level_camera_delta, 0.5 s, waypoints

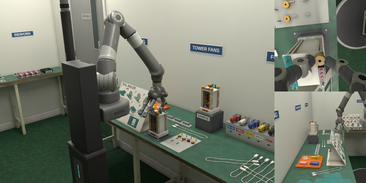R 105 683 1681, 0 100 0, -87 0 -50, 16, tips 0 -22 175, 30 117 163, 0 18 177, -30 113 167. Base. Camera 881, -1 31 95, 100 4 0

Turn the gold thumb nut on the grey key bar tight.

R501499499500576500485t500510497i500486509m500487495r500494504 B500500500
